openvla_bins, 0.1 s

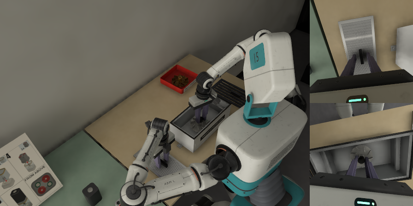R 232 81 1410, 5 70 71, -89 36 -28, 27. L 34 272 1296, 6 69 72, 70 -54 47, 42. Base. Camera 1147, -5 -69 -72

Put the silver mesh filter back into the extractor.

128 128 128 130 156 157 0 128 128 128 128 128 128 4 128 128 128
